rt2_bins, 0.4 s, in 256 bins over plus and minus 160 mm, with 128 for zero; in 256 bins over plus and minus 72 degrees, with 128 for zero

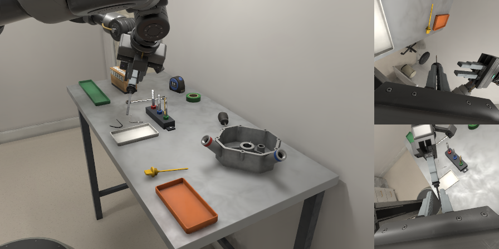R 466 -188 237, 2 62 -78, 89 -37 -27, 19. L 476 -124 187, -45 -82 -36, 9 -44 89, 4. Camera 181 -959 499, 45 77 -45, 87 -50 1

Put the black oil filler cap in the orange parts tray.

0 128 134 121 128 128 128 154 128 128 128 128 128 128 254
